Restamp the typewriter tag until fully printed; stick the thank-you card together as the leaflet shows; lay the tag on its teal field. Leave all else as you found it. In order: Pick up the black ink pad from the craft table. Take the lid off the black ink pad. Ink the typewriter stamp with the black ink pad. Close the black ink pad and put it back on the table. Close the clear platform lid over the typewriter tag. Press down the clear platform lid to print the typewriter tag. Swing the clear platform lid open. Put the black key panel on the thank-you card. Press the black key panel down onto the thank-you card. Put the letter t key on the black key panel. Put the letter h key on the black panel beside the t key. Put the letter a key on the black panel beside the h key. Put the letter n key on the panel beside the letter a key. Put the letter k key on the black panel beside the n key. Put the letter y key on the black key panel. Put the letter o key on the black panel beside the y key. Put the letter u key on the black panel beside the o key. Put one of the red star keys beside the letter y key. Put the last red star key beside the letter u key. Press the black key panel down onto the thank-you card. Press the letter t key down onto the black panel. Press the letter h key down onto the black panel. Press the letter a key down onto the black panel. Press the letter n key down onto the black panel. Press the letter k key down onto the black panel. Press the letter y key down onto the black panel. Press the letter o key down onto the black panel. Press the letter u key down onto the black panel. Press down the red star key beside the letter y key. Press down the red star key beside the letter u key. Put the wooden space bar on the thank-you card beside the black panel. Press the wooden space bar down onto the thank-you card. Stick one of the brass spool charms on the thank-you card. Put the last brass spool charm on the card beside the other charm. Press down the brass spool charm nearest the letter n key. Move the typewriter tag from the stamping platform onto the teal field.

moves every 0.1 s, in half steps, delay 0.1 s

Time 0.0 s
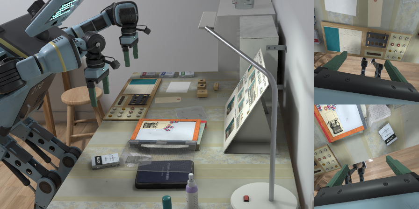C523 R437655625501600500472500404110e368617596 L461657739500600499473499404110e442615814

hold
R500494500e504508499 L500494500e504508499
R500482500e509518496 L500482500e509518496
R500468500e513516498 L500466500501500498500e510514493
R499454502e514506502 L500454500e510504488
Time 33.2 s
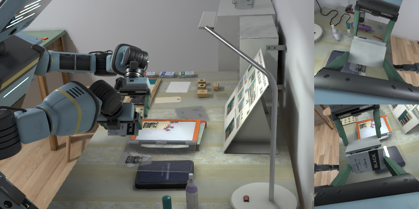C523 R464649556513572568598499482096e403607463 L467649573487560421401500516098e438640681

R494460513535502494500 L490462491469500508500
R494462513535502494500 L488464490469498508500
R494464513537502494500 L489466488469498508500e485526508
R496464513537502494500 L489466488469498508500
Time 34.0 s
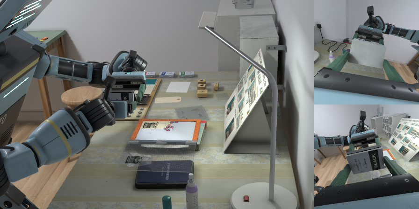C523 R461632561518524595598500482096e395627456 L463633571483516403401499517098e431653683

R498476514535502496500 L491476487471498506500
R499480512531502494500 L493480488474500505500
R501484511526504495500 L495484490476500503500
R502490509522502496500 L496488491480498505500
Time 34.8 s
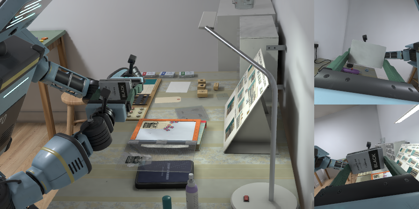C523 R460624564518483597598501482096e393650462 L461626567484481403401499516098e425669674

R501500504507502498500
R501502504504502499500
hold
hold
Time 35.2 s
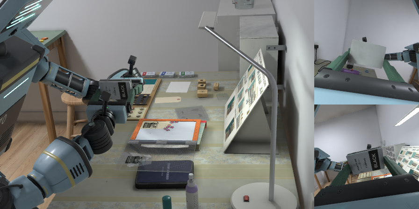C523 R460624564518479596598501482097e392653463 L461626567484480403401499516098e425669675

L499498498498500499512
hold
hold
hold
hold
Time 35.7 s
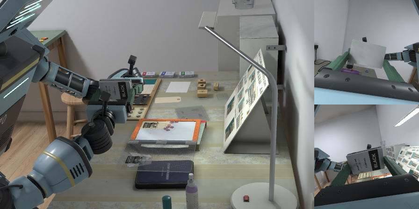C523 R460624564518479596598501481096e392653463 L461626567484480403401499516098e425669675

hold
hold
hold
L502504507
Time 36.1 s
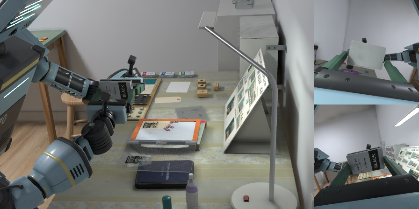C523 R460624565519478596598501481096e392654464 L461625567484479403401499516110e425669674

L503506520
L509512546503498503500
L517520578508494507500
R499502504493500496500 L524528582518488516500
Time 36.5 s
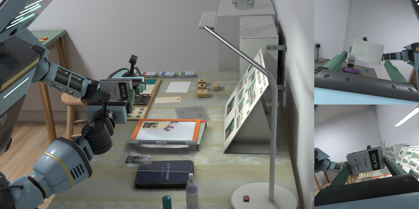C523 R460624565519478596598501481096e392654464 L463627574486481403401498515110e423670678

R495508511479500486500 L527530558532480526500e484438589
R490516520462500474500 L528530533542474533500
R483522528447500461500 L527528522544472534500
R480528532439498453500 L524528519542472533500
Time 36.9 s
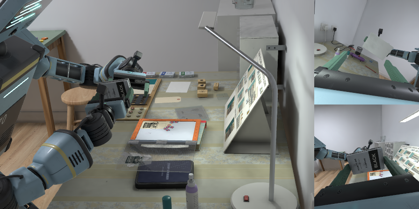C523 R459626568517496598597483482096e395647462 L468634586503505400403476496110e419658696

R480530532437492450500 L524528519542472533500
R481530530437486452500 L524528519544470536500
R481530528436480454500 L522526519544470536500
R482528526439474453500 L522524519544470536500
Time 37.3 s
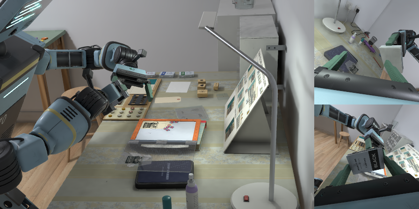C523 R454633575516536592583445507096e401624461 L473640590518539410416458465110e422639703

R482528526443468454500 L520524518544472536500
R483530524446462455500 L518524518544472534500
R481530522447458460500 L516522515542470533500
R484532520448454464500 L514522517544470536500e544456448
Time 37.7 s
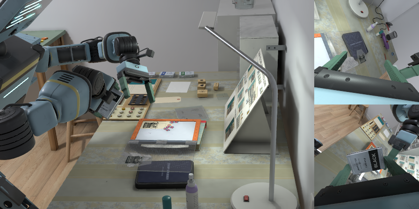C523 R450640581512567573553433553097e409608470 L477645594520570432438455435110e429629698

R485532516449450466500e532454568 L513520518544472536500
R485534516452446471500e530462569 L513520518542472533500
R485534516453440474500e529470573 L511518520542472533500
R485538514457436477500e527484572 L510516517539476530500
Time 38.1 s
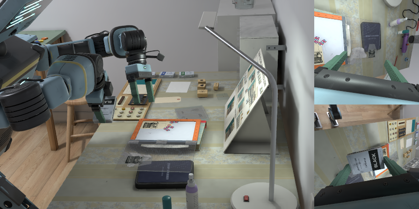C523 R447647584508588547509453588097e416599484 L480650597510592462466467412110e438621686

R486538513462434481500e523492569 L507512512532480526500
R486542513465432486500e520496566 L504508509522486517500
R488540513466430488500 L501500504510494507500
R488542511469428491500
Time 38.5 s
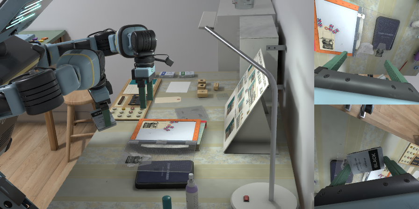C523 R444656587503598521457482589097e421596500 L481652600497598483483482403110e444616675

R488544511474426495500 L500502500
R491548510480424496500
R491550510488422497500
R493552510494420498500
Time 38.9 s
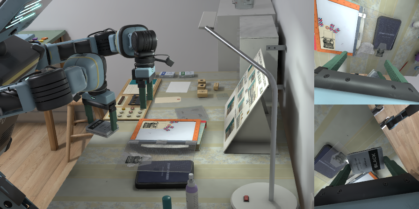C523 R442666590501600504415498553097e424600512 L481652600497598483483483403110e444616674

R495552509496420499500
R496566505496430499500
R497590503498444499500
R498598501499462502500e504552514
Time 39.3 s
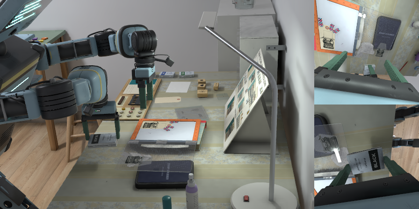C523 R441680591500600500400500499097e426609517 L481652600497598483483482403110e444616674

R498586499497478503500
R498562499498488501500
R498538499
R500520500
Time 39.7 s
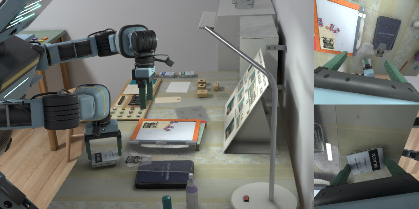C523 R441697591499600498401498483096e427619520 L481652600497598483483482403110e444616674

R500510500
R500504500
hold
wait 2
R500504500499500502514 L500500500500500500460
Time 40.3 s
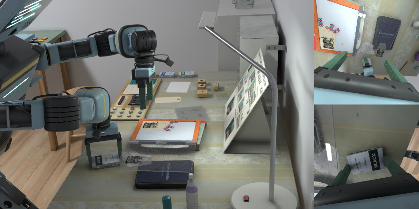C523 R441699591499600498401499484096e427620520 L481652600497598483483482403110e444616674

L500500500500500500460
L500500500500500500460
L500500500500500500460
L500500500500500500460
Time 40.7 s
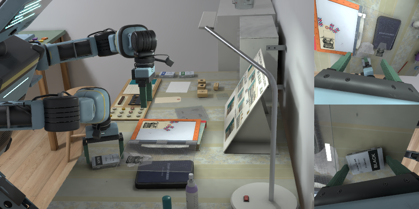C523 R440700591499600498401498483110e427621521 L481652600497598483483482403080e444616674

L502500501500500500468
hold
hold
R502492499
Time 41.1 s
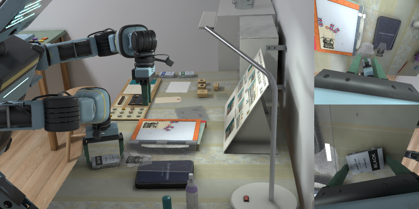C523 R440699591499600498401498483110e427621521 L481652600497598483483482403034e444616674

R502478499
R501448490
R500410471
R498388458
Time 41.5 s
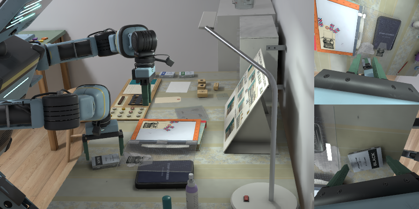C523 R441694590498600498401498483110e427618519 L481652600497598483483482403034e444616674

R495382453
R493390444e482432441 Le500502500
R492400427e474438426
R491416410e467452413 L492504491503506497500
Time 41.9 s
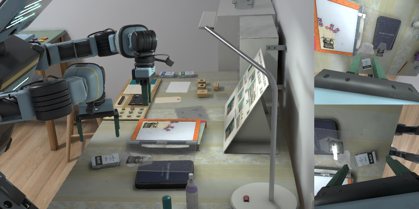C523 R440669580499600499401499483110e424603506 L481652600497598483483482403034e444616674

R489430397e460468403 L482512476511516491500
R489446386e452476401 L470522460520528483500
R487460380e444488398 L458532444528540477500
R488466378e435492400 L451534433533546474500
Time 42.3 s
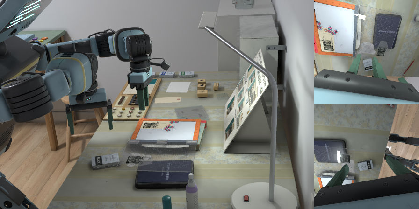C523 R437654558499600499401499483110e415595486 L477655595502600491471492405034e445616670

R486476377e430502405 L448536429533548472500
R486480375e423506409 L448534429533548472500
R486484377 L450534429533548472500
R486486375 L450538427533548474500e498478393
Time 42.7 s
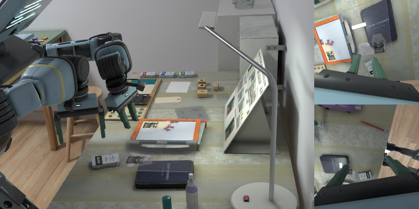C523 R435648531499600499401499483110e400595464 L466663580523597511441523423034e449614651

R488486376 L451542425533548474500e488470384
R486486375 L456552429531546474500e481490386
R486486375 L462572437528542475500e476516395
R489488388 L476580455520530483500
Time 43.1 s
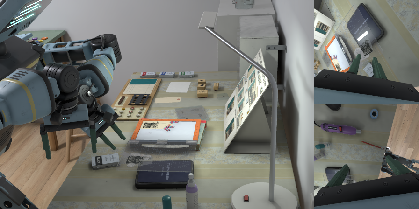C523 R432645504499600499401499483110e381599449 L456673564549585521426553457034e447610626

R491492408 L493580481509514492500
R495494440 L504566499
R499496475 L511544505
L513522506
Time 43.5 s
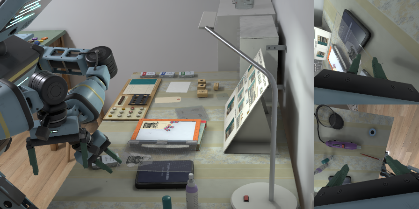C523 R430643484499600499401499483110e368603442 L453689558558578521426562473034e444619615

L517510507
L517504507
L513500506
L508498502
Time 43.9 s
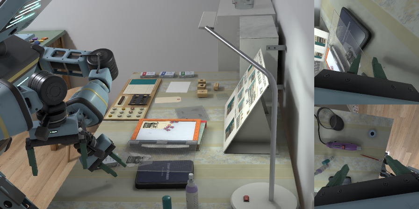C523 R430642483499600498401498483110e368603442 L456692559558579521426562473034e444620617

hold
L500500500
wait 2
L502492501499500498500
L505480504493500494500
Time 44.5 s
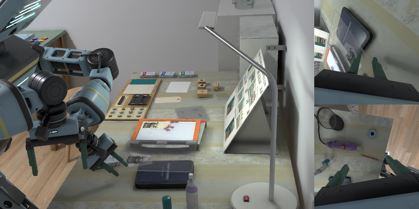C523 R430642483499600498401498483110e368603442 L457692560558579521426562473034e445620618

L507462506487498486500e506472516
L507446510481494478500e504464514
L507430519479480473500e504462516
L508416529475466472500e499450510
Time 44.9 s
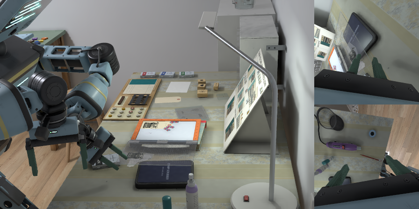C523 R430642483499600498401498483110e368603442 L458685561565574515433566466034e446615621

R500500500 L506408543474456474500e494422507
L505406556475450480500e487404515
L506412566470452495500e495422553
L506424571466460511500e507454598
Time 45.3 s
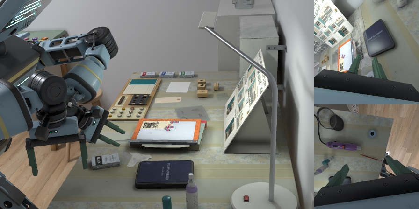C523 R430642483499600498401498483110e368603442 L459666569572565523461566436034e444599624

L510436580461466520500e507472631
L510444586458472523500
L512456589457480519500
L512464589458486515500
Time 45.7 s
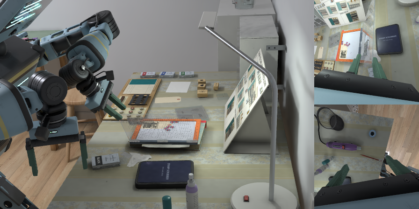C523 R430642483499600499401499483110e368603442 L461651586557580519474540412034e445592650

L513476583458488515500
L514486579458490517500
L515496575458492517500e434540635
L515502575457492519500
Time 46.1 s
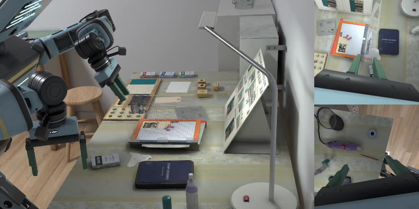C523 R430642483499600499401499483110e368603442 L464645604546589496479506402034e437598684

L519510572461496528500
L522520573462502537500
L526532576463508541500
L528542581465512542500
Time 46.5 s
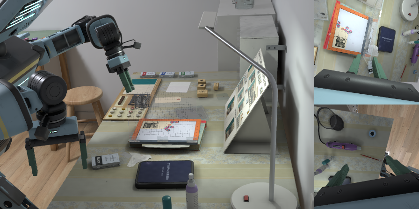C523 R430642483499600499401499483110e368604442 L468647621528591469484472405034e420609708

L527552579465516540500
L525558572465520536500
L519564564468516524500
L515570556473510513500e493526504
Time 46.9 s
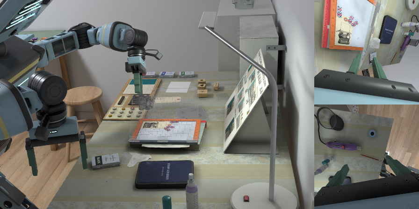C523 R430642483499600498401499483110e368604442 L474658638496583444487444418034e413618714

L507568546486506506500e498516501
L505560533496502501500
L503536518500500500500
hold
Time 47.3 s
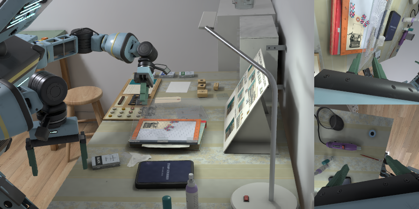C523 R430643483499600498401498483110e368604442 L476673649488574434487433427034e411622715

hold
hold
hold
L503514511500498500500
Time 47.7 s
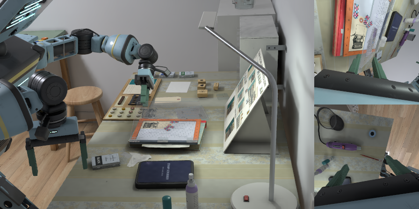C523 R430642483499600498401498483110e368603442 L477674650488574434487433427034e411623715

L506528523500496500500
L505540524
L503546518
L501544511
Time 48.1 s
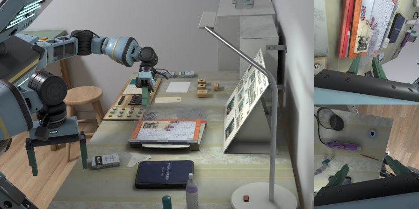C523 R430642483499600498401498483110e368603442 L477679654490574434488433427034e411624715

L500534506
L501524504
L501516502
L499512502
